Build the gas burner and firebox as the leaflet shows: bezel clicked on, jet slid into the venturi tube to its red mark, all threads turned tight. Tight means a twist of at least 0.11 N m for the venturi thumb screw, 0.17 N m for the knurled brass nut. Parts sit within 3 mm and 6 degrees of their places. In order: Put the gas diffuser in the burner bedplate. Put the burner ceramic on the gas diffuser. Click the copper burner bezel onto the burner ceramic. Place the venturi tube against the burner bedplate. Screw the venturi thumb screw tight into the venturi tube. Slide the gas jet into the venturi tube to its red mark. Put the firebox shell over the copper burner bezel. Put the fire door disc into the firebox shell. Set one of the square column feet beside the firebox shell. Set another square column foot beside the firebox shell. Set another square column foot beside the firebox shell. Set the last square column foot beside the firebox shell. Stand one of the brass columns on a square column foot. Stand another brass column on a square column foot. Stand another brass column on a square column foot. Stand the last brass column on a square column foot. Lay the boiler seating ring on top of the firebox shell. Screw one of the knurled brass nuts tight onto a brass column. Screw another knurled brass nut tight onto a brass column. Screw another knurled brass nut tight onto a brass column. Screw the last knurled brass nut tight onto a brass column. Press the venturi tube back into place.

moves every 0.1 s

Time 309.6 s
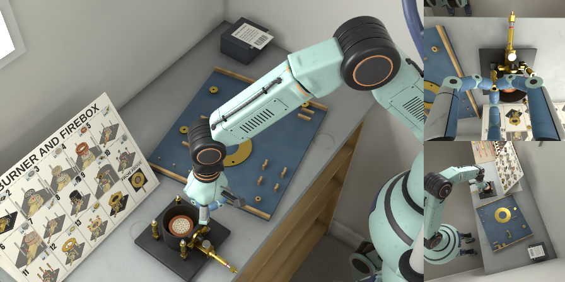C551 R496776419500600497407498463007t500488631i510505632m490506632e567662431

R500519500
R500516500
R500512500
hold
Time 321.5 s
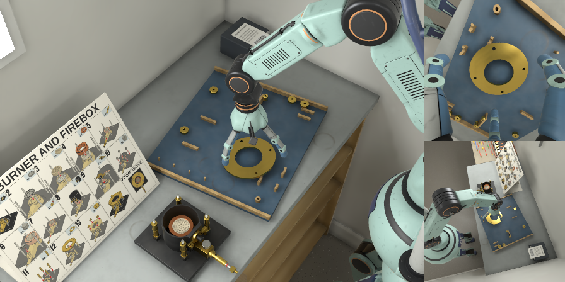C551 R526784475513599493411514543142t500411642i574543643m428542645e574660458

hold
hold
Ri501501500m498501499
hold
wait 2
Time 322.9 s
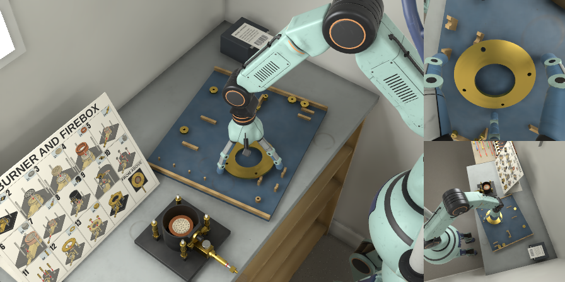C551 R525797476513599493415515550142t500409641i579546642m421545641e567668461

hold
R500501500
Rt500506504i493496504m504498503
Rt500512505i488493505m509495505
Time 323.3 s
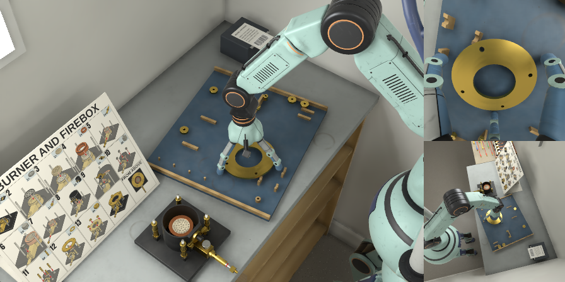C551 R525798476513599493415515550142t500410642i578545642m422545642e567668462

Rt500512504m510495505
Rt500508502i492495502m509495503
Rt500496499i496498502m504498502
Rt500498500i488493504m511494504
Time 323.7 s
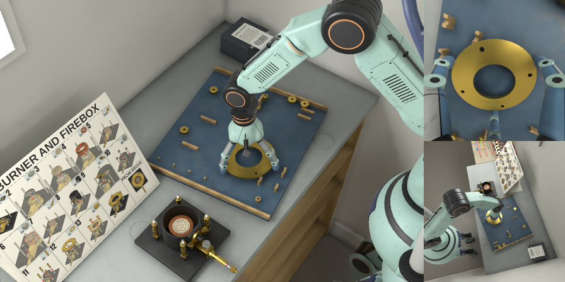C551 R525798476513599493415515550142t500418645i570540645m430540646e567668462

Rt500507502i479488506m520488506
Rt500513504i472484506m527485506
hold
Ri473486505m526486505
Rt500512503
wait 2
R502500499
R502498499
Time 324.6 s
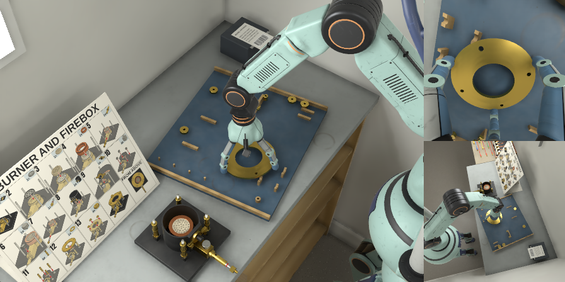C551 R525798476512599493415514550142t500419646i568538647m432538647e567668461

R501495499
R500492500
R499488500
R500486500i474487505m527488505
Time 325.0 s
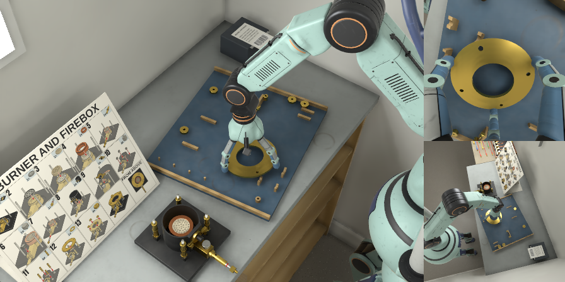C551 R525795476513599493415515550142t500418646i568538647m431538647e568667461

R500484500
R500487500
R500492500
hold
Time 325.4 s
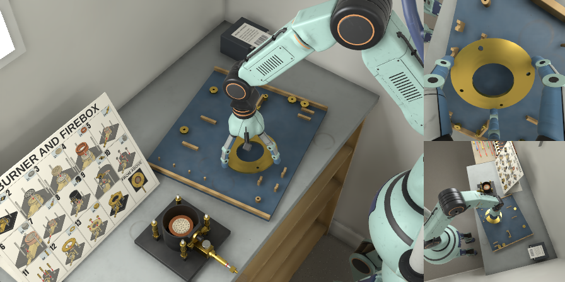C551 R525791476513599493415515550142t500418646i568538647m432538647e571664460

hold
hold
R500491500
R500482500
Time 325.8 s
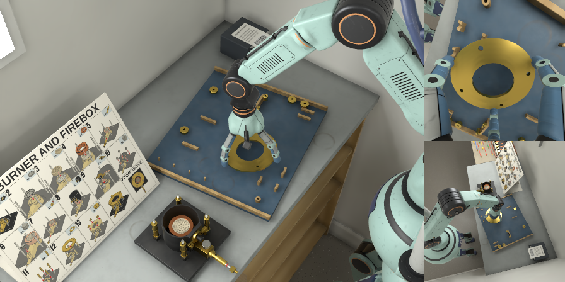C551 R525788476513599493415515550142t500418646i568538647m432538647e571663460

R499472498501501501500
R497463495501502501500
R491456487501502502500
R485452479501503502500
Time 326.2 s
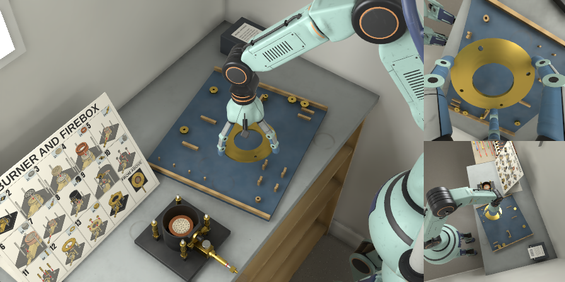C551 R522772472510599494416512553142t500418646i568538647m432538647e578656455

R478457470502503502500
R472466463502503503500
R469478458501503503500
R467486455501504503500t500514504i475488504m526489505
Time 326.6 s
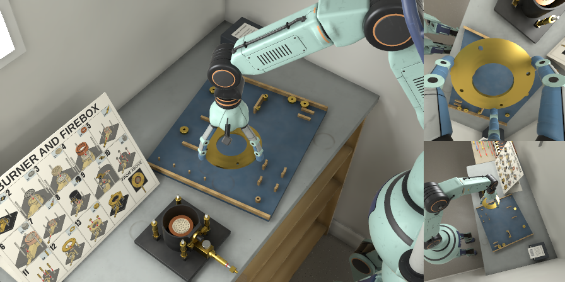C551 R511760458506600497418507557142t500418645i568537647m432538647e580653447

R465492453501504503500
R464497453501503503500
R464500453501503503500
R466502454501503503500
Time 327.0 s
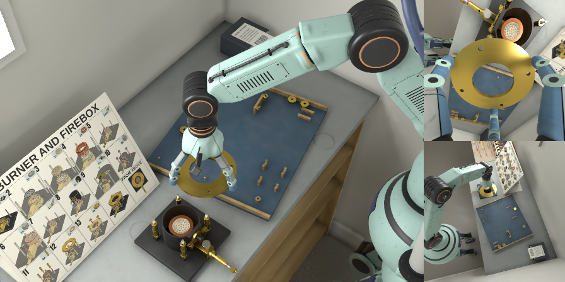C551 R493759435502600499422502562142t500418646i568538647m432538647e572658438

R469504458501502503500
R473506463500502503500
R478508471500501502500
R484510479
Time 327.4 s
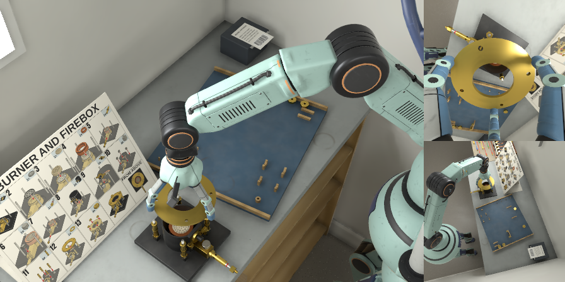C551 R483762421500600501423499564142t500418646i568537647m432538647e563666431

R490510487
R495508494
R499504499
hold
